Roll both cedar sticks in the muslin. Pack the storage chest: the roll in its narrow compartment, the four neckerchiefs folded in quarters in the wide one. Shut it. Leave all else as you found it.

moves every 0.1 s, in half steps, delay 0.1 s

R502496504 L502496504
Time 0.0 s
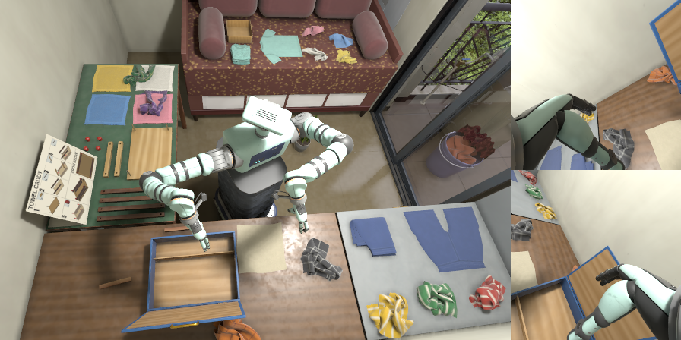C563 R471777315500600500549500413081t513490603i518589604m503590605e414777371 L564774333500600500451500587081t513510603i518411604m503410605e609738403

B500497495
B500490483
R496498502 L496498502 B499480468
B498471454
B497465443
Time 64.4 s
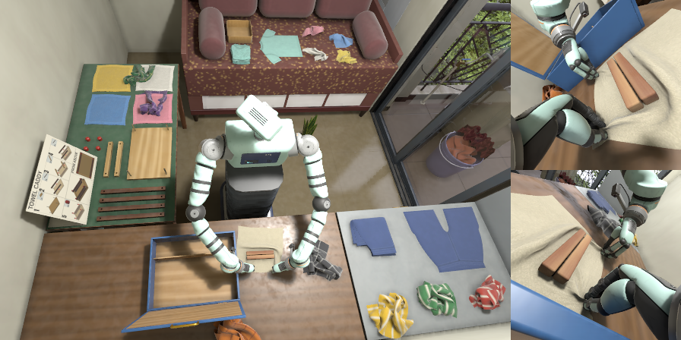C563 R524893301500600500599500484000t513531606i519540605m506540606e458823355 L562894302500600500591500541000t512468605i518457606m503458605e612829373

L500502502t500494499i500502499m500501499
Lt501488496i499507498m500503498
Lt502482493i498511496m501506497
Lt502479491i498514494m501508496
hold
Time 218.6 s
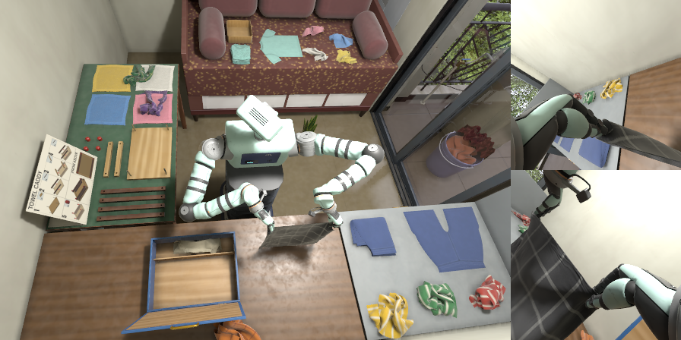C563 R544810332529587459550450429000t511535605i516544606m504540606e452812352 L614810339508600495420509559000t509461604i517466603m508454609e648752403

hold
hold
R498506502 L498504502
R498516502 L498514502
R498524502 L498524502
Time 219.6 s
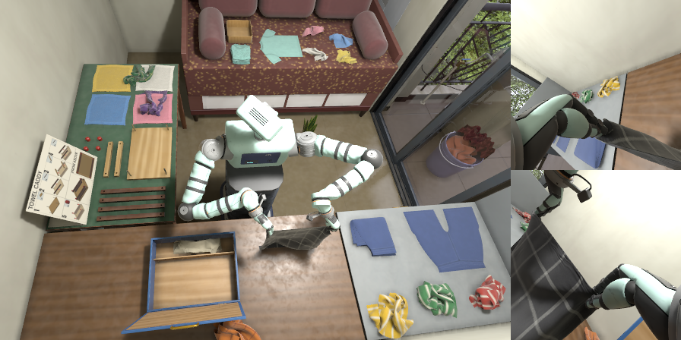C563 R544820329529587459550450429000t511535605i516544606m504540606e449817354 L614819336508600495420509559000t509461604i517466603m508454609e648756398

R502518470 L502518470
R500518470 L504518470500500500500
R500520472 L504520472
R501522474 L501522474
R501524474 L501524476
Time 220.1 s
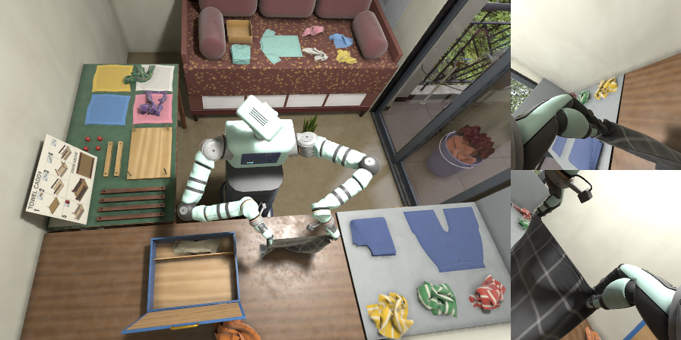C563 R545826321529587459550450429000t511535605i516544606m504540606e448819356 L615825328508600496419509559000t509461604i517466603m508454609e646759392

R501524474 L501524476
R499526476 L501524476
R499526476 L503524476
R501524476 L501524476
R501524476 L501526476
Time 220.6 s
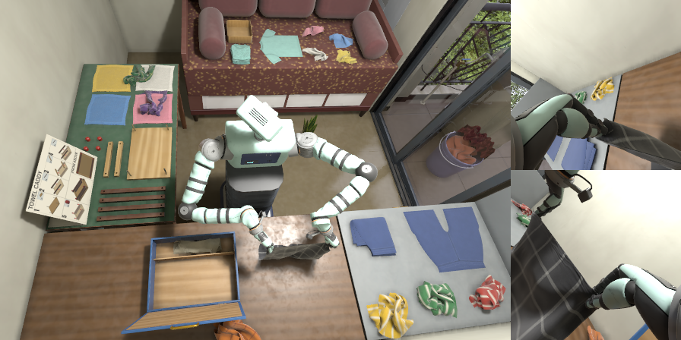C563 R546835312529587459550450429000t511535605i516544606m504540606e448823357 L616834320508600496419509559000t509461604i517466603m508454609e643765386

R501524476 L503524476
R501526474 L501524476
R499526474 L501524474
R499524476e504498498 L501524474
R501524476 L501524476
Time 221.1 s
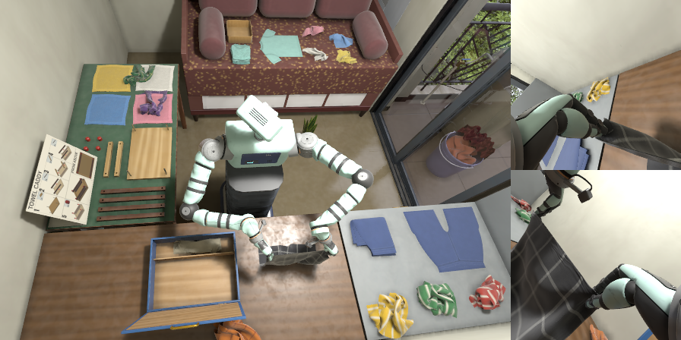C563 R546842306529587460550450429000t511535605i516544606m504540606e450825358 L617841313508600496419509559000t509461604i517466603m508454609e641770381

R501524474 L503524476
R501524474 L503524474
R501524474 L503522474
R499524474 L501524474
R499524474 L501524474
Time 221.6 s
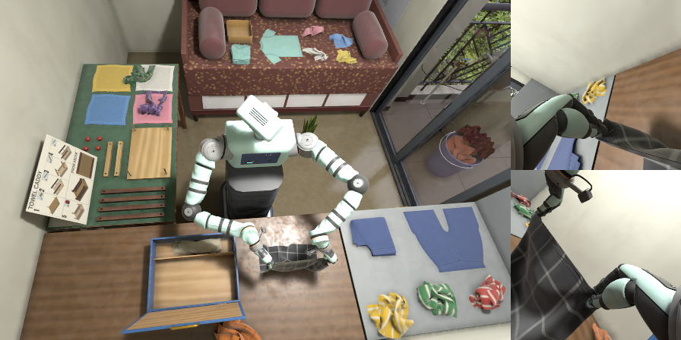C563 R547850298529587459550450429000t511535605i516544606m504540606e452825357 L618849305508600496419509559000t509461604i517466603m508454609e637776376

R501522474 L501524476
R501522474 L501522476
R501524476 L503522474
R501524476 L503522474
R501524474 L503524476
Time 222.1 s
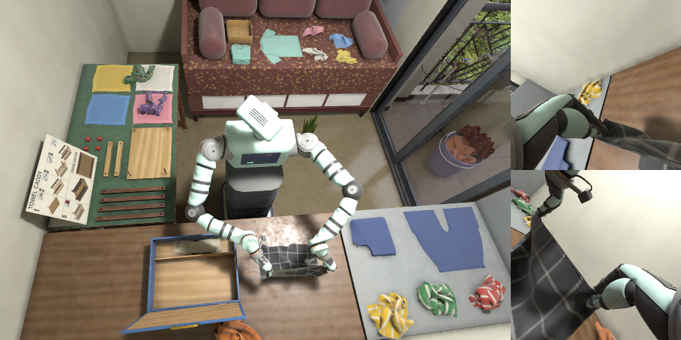C563 R548858290529587460550450429000t511535605i516544606m504540606e457827357 L619857297507600496419509559000t509461604i517466603m508454609e632784371

R501522474 L501522476
R501518478 L501518478
R499512484 L501514484
R499508490 L501508490
R498504494 L500504496
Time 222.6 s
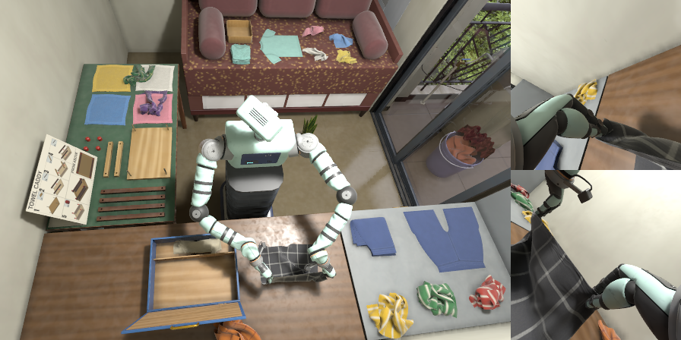C563 R549864284529587459550450429000t511535605i516544606m504540606e461828357 L619863291507600496420509559000t509461604i517466603m508454609e628789368

hold
hold
L500496502
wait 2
R500498498 L500498500500498500500
R500498492498498498500 L498498498498496500500
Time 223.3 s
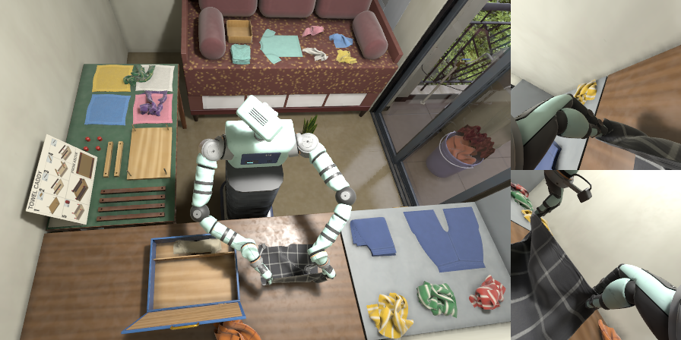C563 R549864283529587459550450429000t511535605i516544606m504540606e462828357 L619864291507600495419509558000t509461604i517466603m508454609e627790368

R499498486496498498500 L498498494498494498500
R499498482496500498500 L499500490498492498500
R501498480496500498500 L501500490498490498500
R501498478496500496500 L499500490498490496500
R501498478494500496500 L499500490498490496500
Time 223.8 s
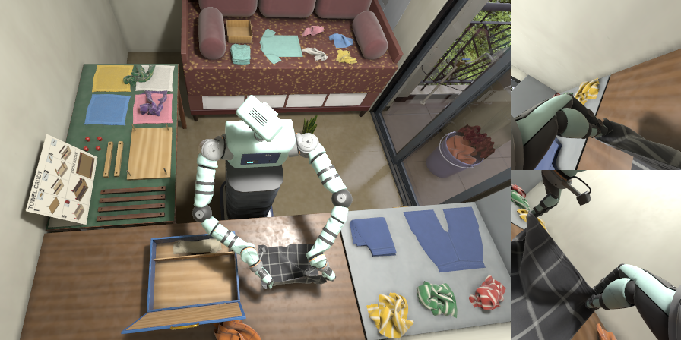C563 R549865278531585457550447431000t511535605i516544606m504540606e464828356 L619865288509599495415511552000t509461604i517466603m508454609e624792366

R499500480494500498500 L501500490498490498500
R499500484496502498500 L498500492498490498500
R501498488 L498498496498492498500
R498498492498500498500 L500498498498496498500
R498496496 L500498498498498498500
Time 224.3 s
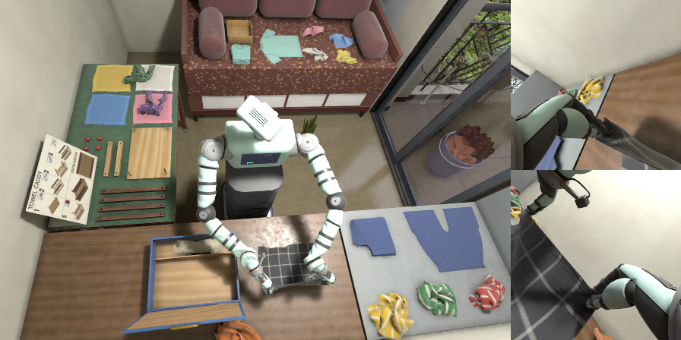C563 R550865273533583454548444433000t511535605i516544606m504540606e469828356 L619865285512599495411513545000t509461604i517466603m508454609e618795363

R500496498498500500500
hold
hold
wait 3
R498496504 L500496504
R497494512 L499494510
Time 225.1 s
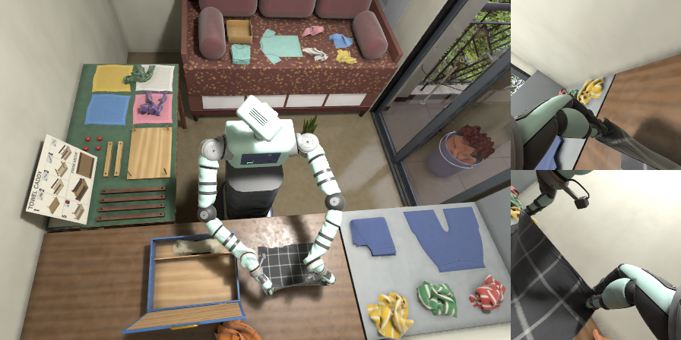C563 R550865272534582454548443433000t511535605i516544606m504540606e470829356 L619866284513599494411514544000t509461604i517466603m508454609e617796363

R497492522500502500500 L499492518
R494490534502502502500e478504503 L497492526500502500500e516482505
R494490544502502502500e472504504 L496490534500504500500
R493490546504504502500e475510509 L496490536
R495492546504504502500e479514511 L498492536500502500500
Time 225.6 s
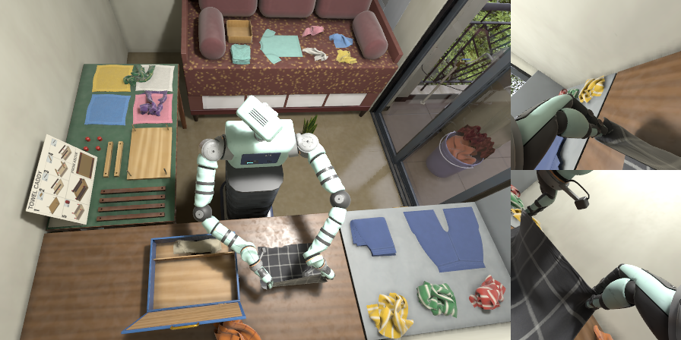C563 R549864280532583454547444432000t511535605i516544606m504540606e464830358 L619865290513599493412514546000t509461604i517466603m508454609e621791365

R496498544502504502500 L496496536500504500500
R496502544502504500500 L496502536
R496506544502506500500 L498506538502502500500
R496510544500506500500 L496510542
R494510544500506500500 L496510542
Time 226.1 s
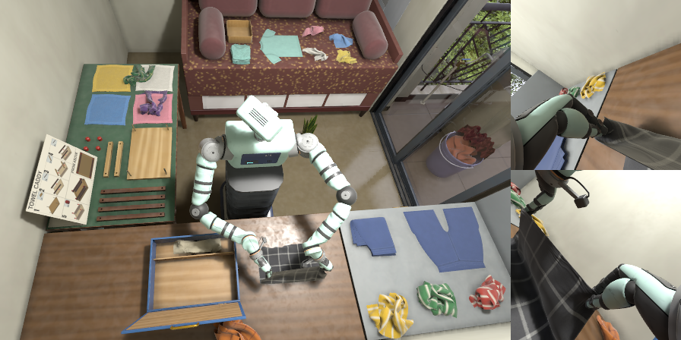C563 R548865291528584454544446428000t511535605i516544606m504540606e460837363 L618866300513599493413514548000t509461604i517466603m508454609e628788368

R496510544500506502500 L496510540500502500500
R496512544502506500500 L496510538
R496512542502506500500e497522524 L496510538502502500500
R496514540500506502500e499520522 L496514538502502500500
R496518540500506502500e501522524 L494518536500502500500
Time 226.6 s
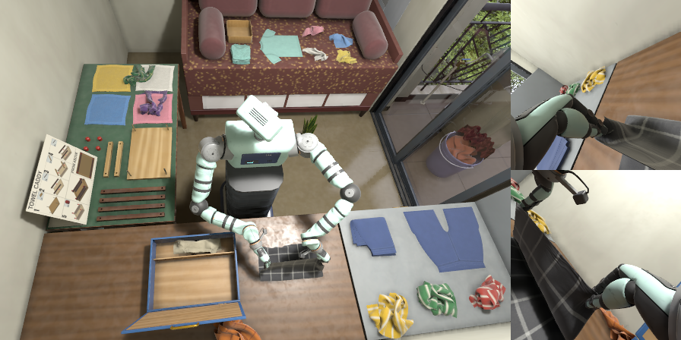C563 R547869303525585453540447425000t511535605i516544606m504540606e458845371 L617869310512599493414514549000t509461604i517466603m508454609e633787371

R496524538502506500500 L496520536500502500500
R496524536502504500500 L498522534500502500500
R496524536502504500500 L498524534502502500500
R496524536502504502500 L496524534502504500500
R496526536502504502500 L496524534
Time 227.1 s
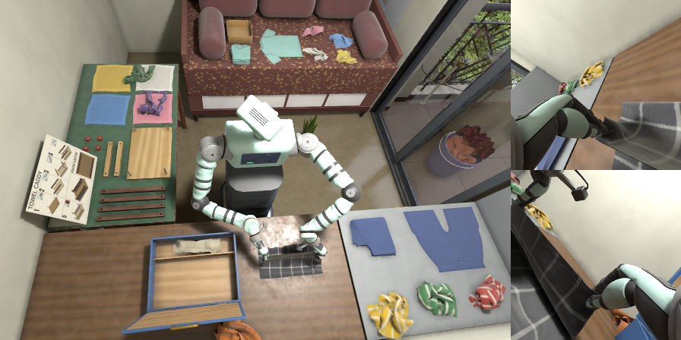C563 R546877314522586454537449422000t511535605i516544606m504540606e458853380 L616877321512599493416514552000t509461604i517466603m508454609e636791374

R496526536502506500500 L496524532500502500500
R496526534502506500500 L496526532
R496528530502506500500e505514522 L496526530e498514498
R497524526500506500500 L497522526
R497518522500506500500 L497518520
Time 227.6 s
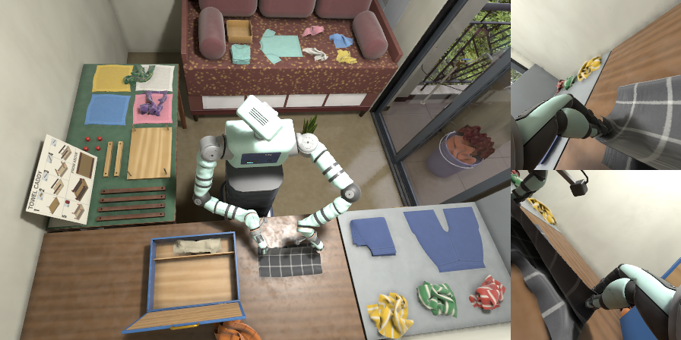C563 R545885322519587454532450420000t511535605i516544606m504540606e459858388 L615885328512599493416514553000t509461604i517466603m508454609e636795374

R497512516 L497512514
R497508510500502502500 L497506510
hold
L500498504
L500498502
